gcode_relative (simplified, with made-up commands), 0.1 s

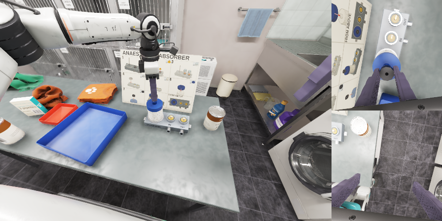R 404 -308 355, 0 0 -100, 0 -100 0, 128. L 540 156 186, 0 0 -100, -94 -34 0, 33. Base. Camera 149 17 504, 69 15 -71, 21 -98 0

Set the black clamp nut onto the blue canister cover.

T2 G91 G1 X-0.6 Y-0.2 Z-2.1 A0.0 B0.0 C0.0 S22.3
